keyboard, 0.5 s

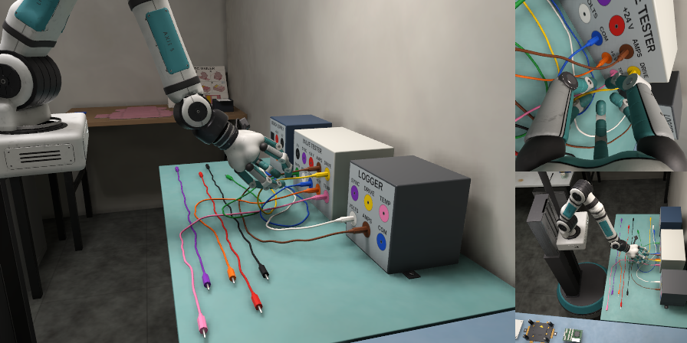R 50 288 913, 74 63 22, 35 -8 -93, 31, tips 0 -24 146, 22 -7 147, 13 19 146, -14 19 147, -22 -7 147. Base. Camera 393, 0 29 96, 100 1 0

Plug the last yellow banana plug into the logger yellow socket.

> a35 f3 w114 k12 q15 j7 little -1 -1 0 B 0 0 -0.1
